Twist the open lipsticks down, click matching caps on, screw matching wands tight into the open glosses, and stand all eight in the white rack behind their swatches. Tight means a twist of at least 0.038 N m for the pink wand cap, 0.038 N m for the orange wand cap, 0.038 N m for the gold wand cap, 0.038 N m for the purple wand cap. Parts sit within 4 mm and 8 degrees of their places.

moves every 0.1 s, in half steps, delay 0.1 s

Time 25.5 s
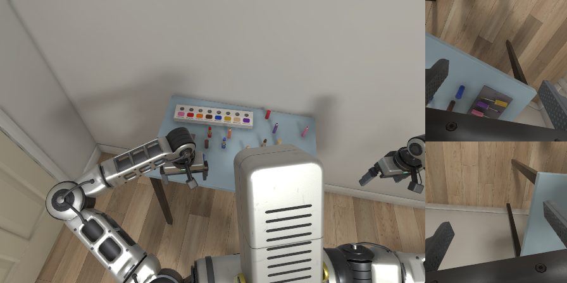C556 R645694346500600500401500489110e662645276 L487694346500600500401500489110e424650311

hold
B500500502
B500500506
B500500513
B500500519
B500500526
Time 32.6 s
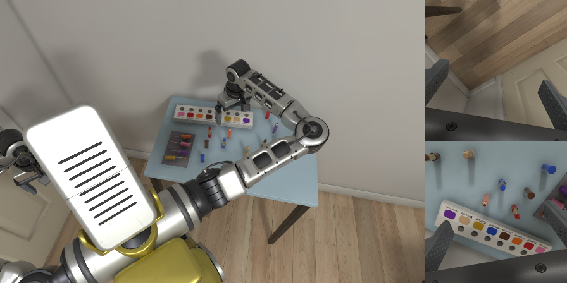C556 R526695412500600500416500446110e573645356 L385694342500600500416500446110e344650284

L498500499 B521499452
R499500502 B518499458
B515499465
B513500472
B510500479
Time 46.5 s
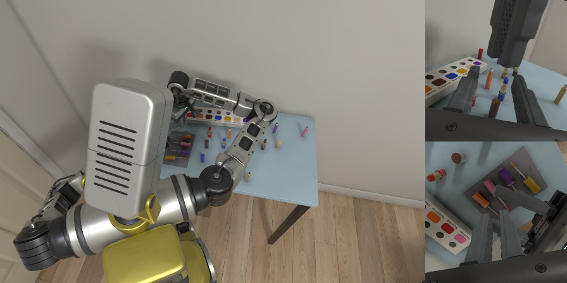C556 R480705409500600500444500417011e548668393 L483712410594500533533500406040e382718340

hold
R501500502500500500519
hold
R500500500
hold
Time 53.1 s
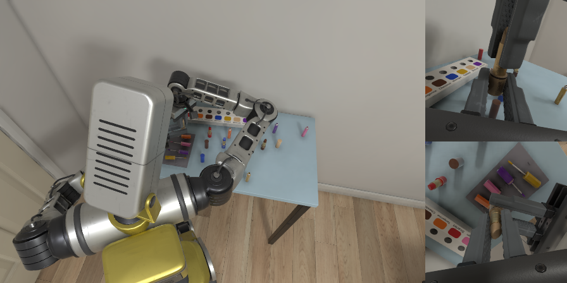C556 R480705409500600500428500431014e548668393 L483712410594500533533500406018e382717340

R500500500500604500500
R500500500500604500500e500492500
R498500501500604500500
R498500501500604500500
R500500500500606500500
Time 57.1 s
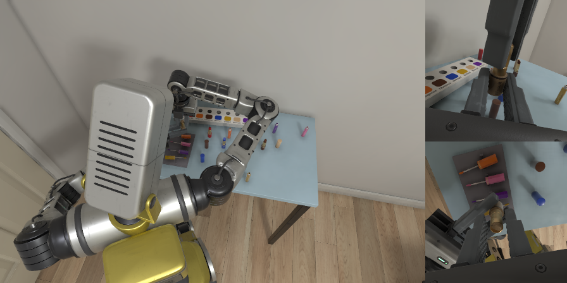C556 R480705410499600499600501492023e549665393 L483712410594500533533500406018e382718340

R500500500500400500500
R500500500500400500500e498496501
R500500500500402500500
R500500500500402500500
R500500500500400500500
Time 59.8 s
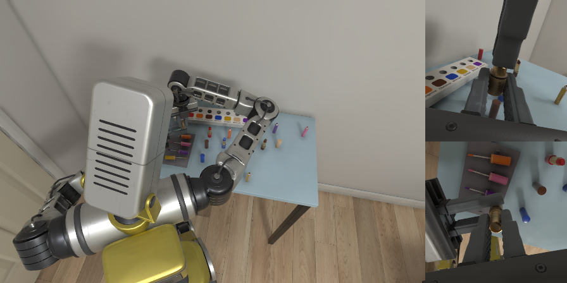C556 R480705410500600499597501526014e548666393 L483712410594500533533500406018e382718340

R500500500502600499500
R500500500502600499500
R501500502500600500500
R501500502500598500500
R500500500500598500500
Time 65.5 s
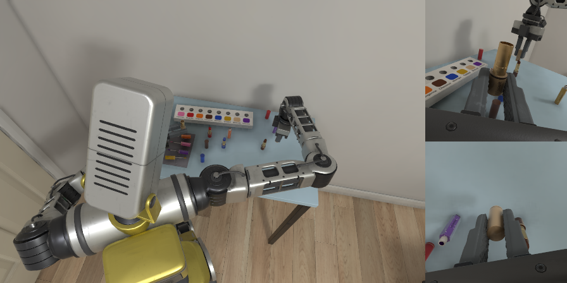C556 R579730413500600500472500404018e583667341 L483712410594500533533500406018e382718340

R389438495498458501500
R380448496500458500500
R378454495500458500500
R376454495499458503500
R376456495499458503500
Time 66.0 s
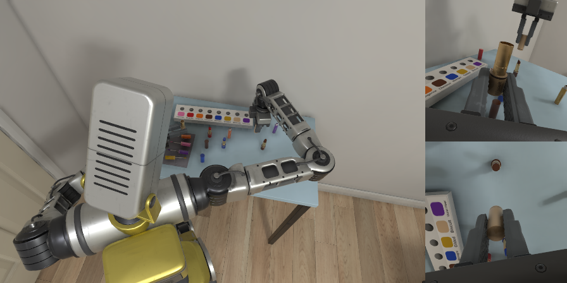C556 R551713412501600500510500401018e582666348 L483712410594500533533500406018e382718340

R379456497500458500500
R379456497500458500500
R379454497499458503500
R379454497499458503500e440484590
R378454495500458500500e431478589
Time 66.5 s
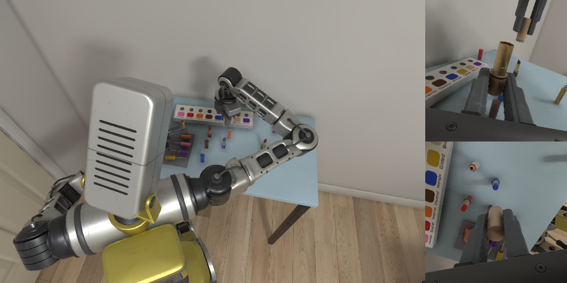C556 R518701411500600500548500412018e573666369 L483712410594500533533500406018e382718340

R378454495500458500500e423470583
R382460495501460502500e414470576
R398476497501460502500e422470558
R417496497501464502500e436476541
R449514500500474500500
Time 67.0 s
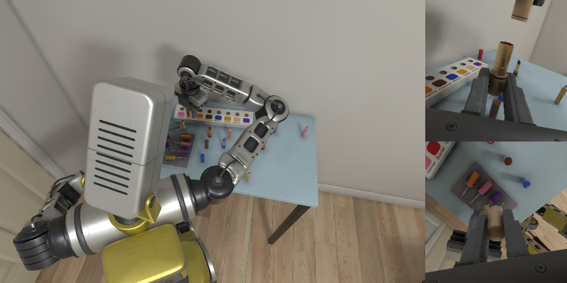C556 R487690410500600500577500436018e552658390 L483712410594500533533500406018e382718340

R479522501499484503500
R496518501
R500510500500498500500
hold
hold
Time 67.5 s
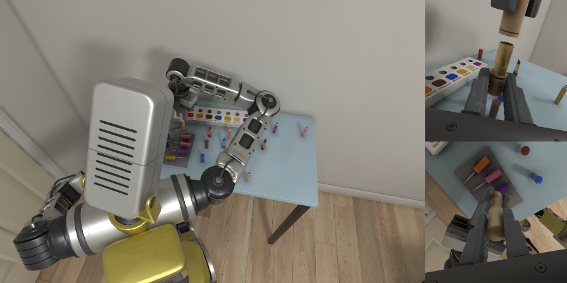C556 R480694410500600500585500448018e548658393 L483712410594500533533500406018e382718340

hold
hold
R497502499
R497506499
R500510500
R500512500
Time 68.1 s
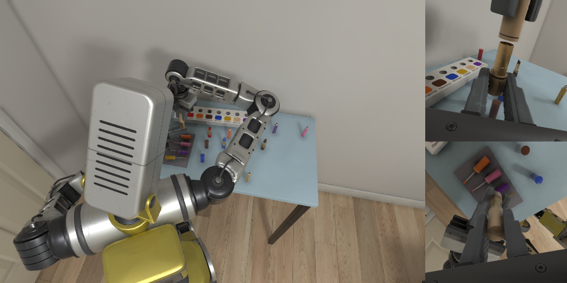C556 R480695409500600500585500448018e547658393 L483712410594500533533500406018e382718340

R500512500
R500512500
R500512500
R500512500
R500510500
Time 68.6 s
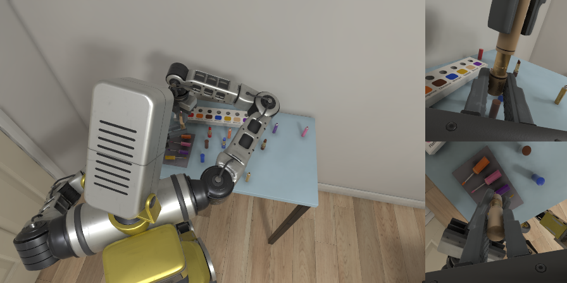C556 R480698409500600500585500448018e548660393 L483712410594500533533500406018e382718340

R500510500
R500512500
R500512500
R500512500
R500512500
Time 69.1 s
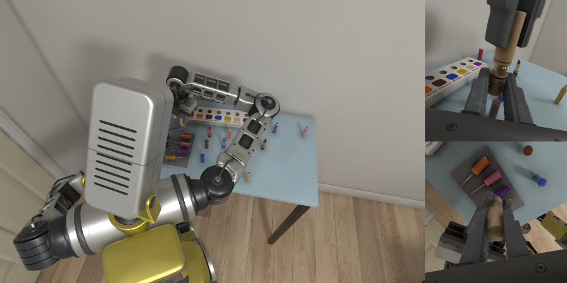C556 R480701409500600500585500448018e548661393 L483712410594500533533500406018e382718340

R500512500
R500510500
hold
hold
hold
R500514500
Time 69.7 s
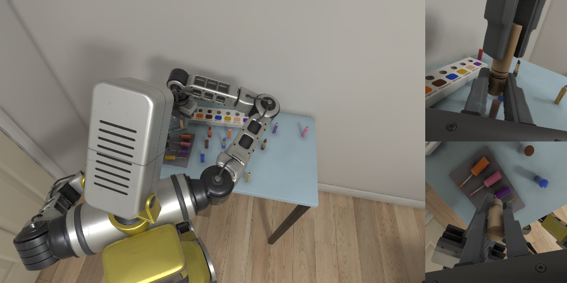C556 R480703409500600500585500448018e548662392 L483712410594500533533500406018e382718340

R500528500
R500538500
R502540499
R502540499
R502538499
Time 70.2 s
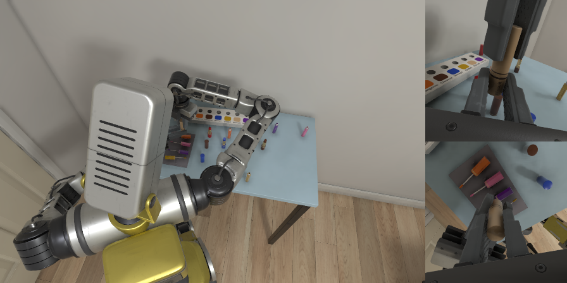C556 R479707410499600500585501448018e549664392 L482715411594502533533500406018e382718339

hold
R504528499
R503510497
R504492499
R502484499
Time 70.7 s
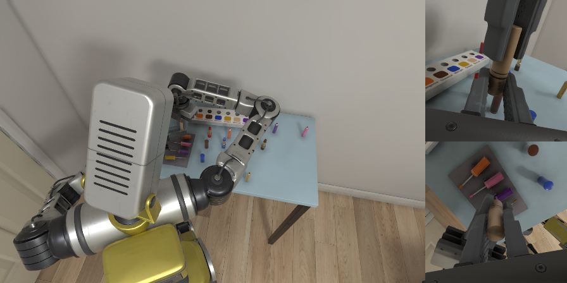C556 R480707410499600500585501448018e549664392 L482715410594503533533499406018e381718340

R501486497
R499490498
hold
R498498501
hold
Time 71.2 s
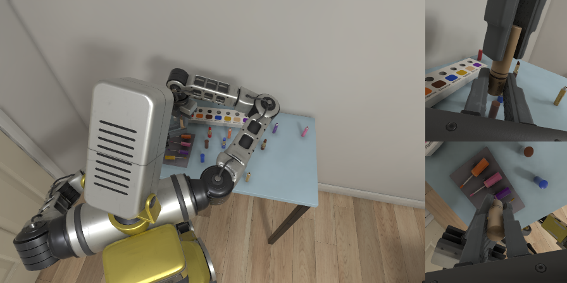C556 R480703410501600500585500448018e548662393 L483711410595500533533500405018e382717340

hold
hold
L500506500500500500522
hold
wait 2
R502488499
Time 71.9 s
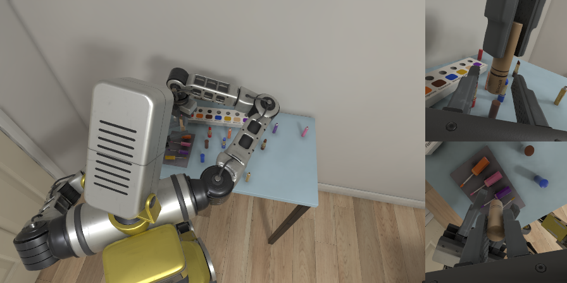C556 R480703410500600500585500448018e548662393 L483712410594500533533500406040e382718340

R502466499500502500500
R519462513500516500500
R553482539500536500500
R582510563500550500500e550504466
R598534572500552500500
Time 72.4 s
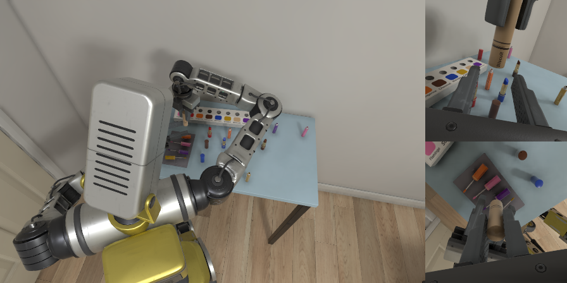C556 R485697413500600500578500437018e551661391 L483712410594500533533500406040e382718340

R601546575502550499500
R604552577502550499500
R602554577502550499500
R602552577502550499500
R602552577500550500500
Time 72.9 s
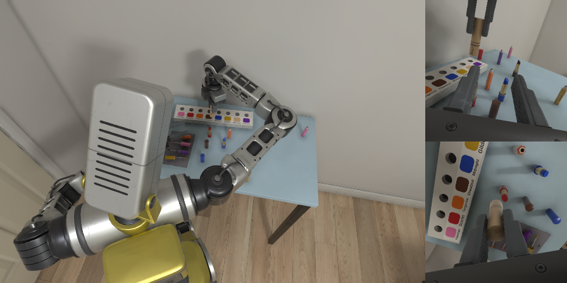C556 R512709433499600500540500409018e562665382 L483712410594500533533500406040e382718340

R601552575500550500500
R591554569502548499500
R574558555502542499500
R548556536501532497500e486506515
R522546520501522497500e490504508
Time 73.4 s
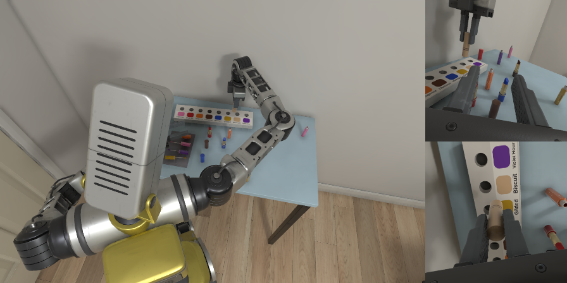C556 R537723451499600500497500400018e561669383 L483712410594500533533500406040e382718340

R503528509502512499500
R499514503
R498504501500502500500
hold
hold
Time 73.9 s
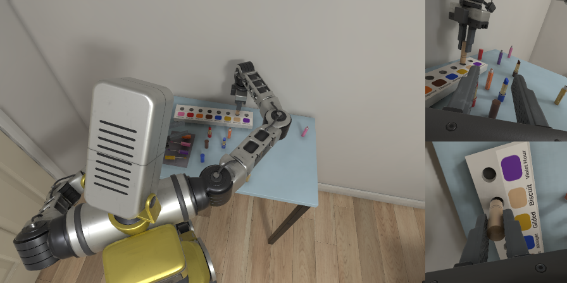C556 R540730454500600500486500401018e559670384 L483712411594500533533500406040e382718340

R500500500
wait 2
R501502497
R501506497
R499510498
R500512500
R500512500
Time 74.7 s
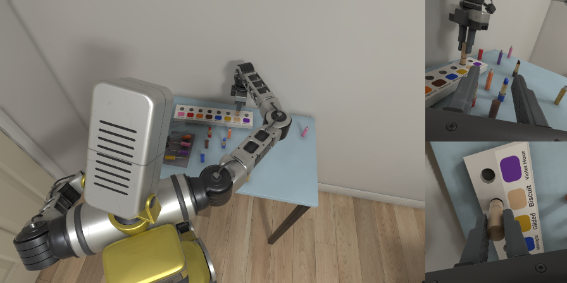C556 R540731454500600500486500401018e560670384 L483712410594500533533500406040e382718340

R500512500
R500512500
R500512500
R500510500
R500510500
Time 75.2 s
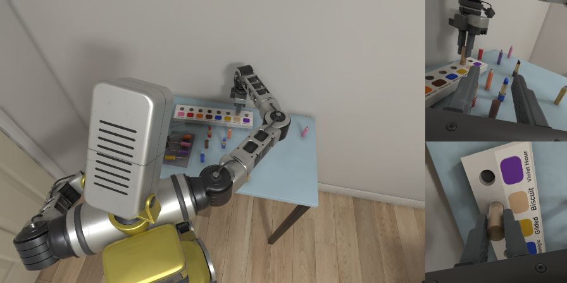C556 R540734454500600500486500401018e559671384 L483712410594500533533500406040e382718340

R500510500
hold
hold
R500502500500500500512
hold
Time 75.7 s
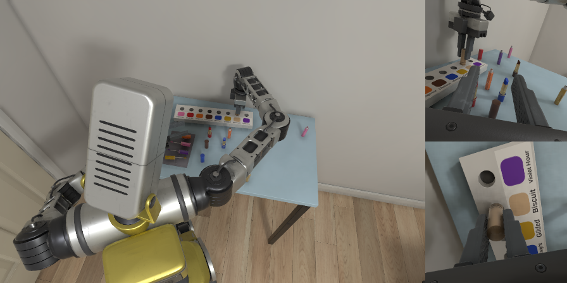C556 R540736454500600500486500401018e559672385 L483712410594500533533500406040e382718340

R500500500
R500480500
R500456500500498500500
R497448499500472500500
R494452496500440500500
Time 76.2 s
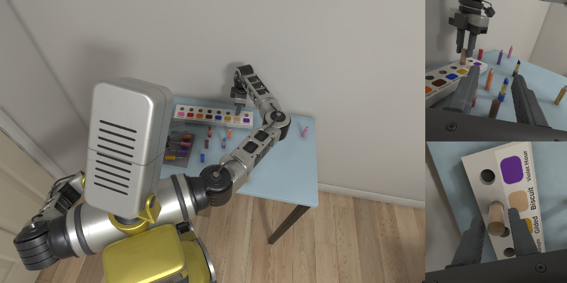C556 R540732454500600500486500401030e560671384 L483712411594500533533500406040e382718340

R488462489500416500500
R480472484500404500500
R471484476500400500500
R462492469500400500500
R456500462500400500500
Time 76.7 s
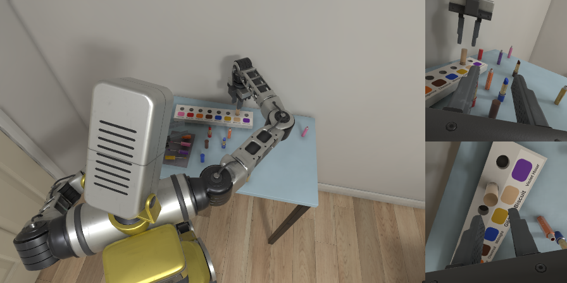C556 R535723450500600500557500418030e561669383 L483712411594500533533500406040e382718340

R453504461500398500500
R453508461500398500500
R453508461500400500500e505496496
R454508463500400500500e502494499
R454506463498400501500
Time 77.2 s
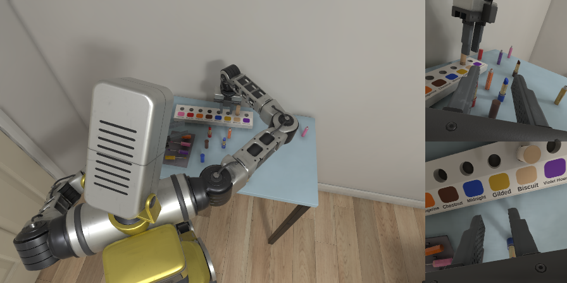C556 R523724440500600501600500497030e564669380 L483712411594500533533500406040e382718340

R456508462498400501500
R456506462500400500500
R459506465500408500500
R463506470500422500500
R473504477500442500500
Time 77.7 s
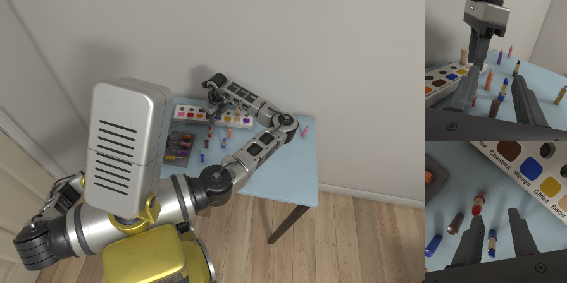C556 R511726430500600500564500577030e564669380 L483712410594500533533500406040e382718340

R482502485500460500500
R491502492498480501500
hold
R500500500500500500500
hold
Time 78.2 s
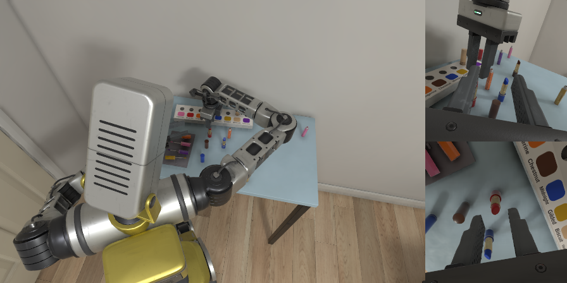C556 R507727426500600500536500593030e563670381 L483712411594500533533500406040e382718340

R500502500
R500516500
R499536498
R499548498
R500548500
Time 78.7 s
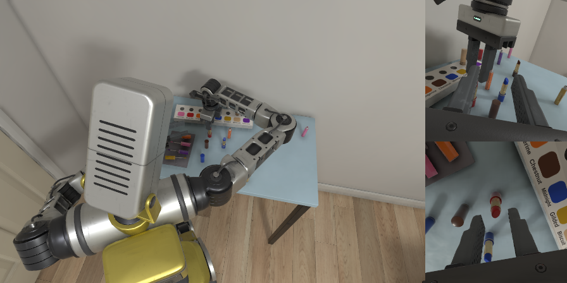C556 R507730426500600500536500593030e563671381 L483712410594500533533500406040e382718340

R502540499
R502528499
R500516500
R500508500501500502480
hold
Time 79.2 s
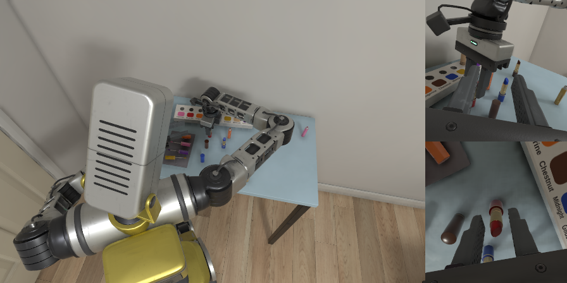C556 R507739426500600500536500593030e562673381 L483712410594500533533500406040e382718340

hold
hold
R500498500
R500482500500496500500e499488503
R500462500500492500500
R497454499500464500500
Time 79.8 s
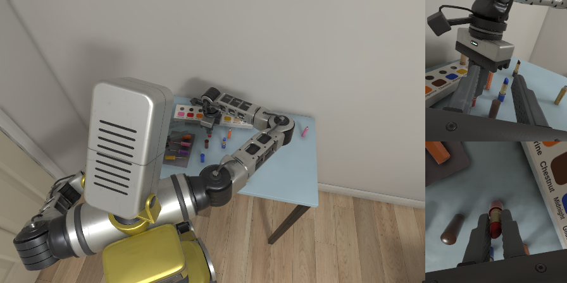C556 R507738426499600500535500594014e563672381 L483712411594500533533500406040e382718340

R494456496499432498500
R489452491499410498500
R482448485500402500500
R478448480500400500500
R476450479500400500500
